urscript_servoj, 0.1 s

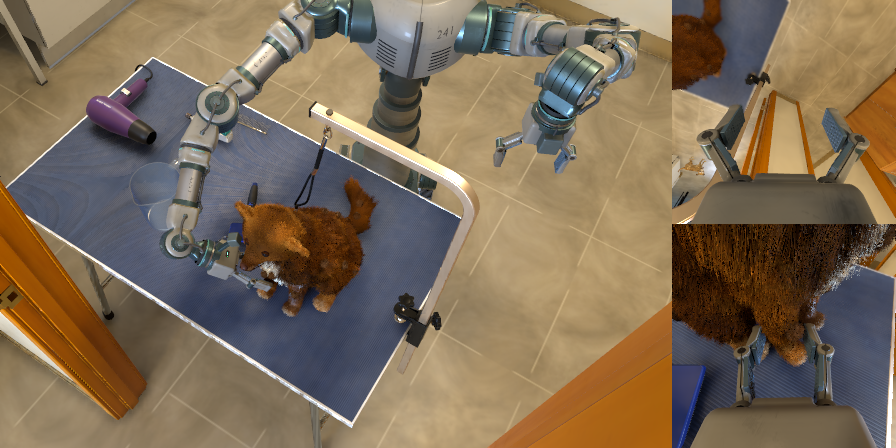R joints 81 41 -102 38 -16 82 -119, 610 -286 55, 1 89 -45, 99 5 11, 50. L joints 134 24 -97 57 116 -115 38, 548 190 480, 0 0 -100, 0 100 0, 96. Torso joints 269. Base. Camera 1235 -125 1334, -52 -1 -85, -10 99 5
servoj([1.4148, 0.7084, -1.7814, 0.6713, -0.2738, 1.4272, -2.0721]) # right
rq_move(123) # right
servoj([2.3430, 0.4106, -1.6908, 1.0020, 2.0221, -2.0149, 0.6579]) # left
rq_move(0) # left
set_torso([0.269])
set_base([0.000, 0.000, 0.0000])

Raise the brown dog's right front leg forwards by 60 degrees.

servoj([1.4024, 0.7011, -1.7816, 0.6953, -0.2717, 1.3904, -2.0740]) # right
servoj([2.3419, 0.4112, -1.6909, 1.0042, 2.0222, -2.0137, 0.6592]) # left
set_torso([0.270])
set_base([0.000, 0.000, -0.0002])
